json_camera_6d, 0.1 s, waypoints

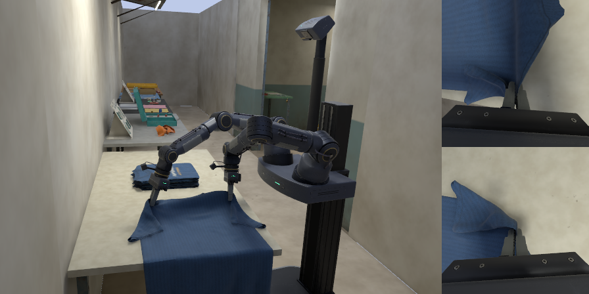R -301 243 1526, -32 95 2, -52 -20 83, 3. L 43 235 1613, -4 100 1, -16 -1 99, 3. Base. Camera 706, 4 -97 -26
{"right": {"position": [-0.301, 0.243, 1.526], "rotation": [-0.789, -0.257, -0.558, -0.523, -0.195, 0.830], "gripper": 0.003}, "left": {"position": [0.043, 0.235, 1.613], "rotation": [-0.986, -0.034, -0.161, -0.161, -0.012, 0.987], "gripper": 0.003}, "base": [0.000, 0.000, 0.000]}

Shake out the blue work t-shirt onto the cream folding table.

{"right": {"position": [-0.301, 0.243, 1.526], "rotation": [-0.788, -0.252, -0.562, -0.529, -0.192, 0.827], "gripper": 0.000}, "left": {"position": [0.042, 0.234, 1.614], "rotation": [-0.986, -0.033, -0.164, -0.164, -0.012, 0.986], "gripper": 0.000}, "base": [-0.016, -0.103, 0.000]}
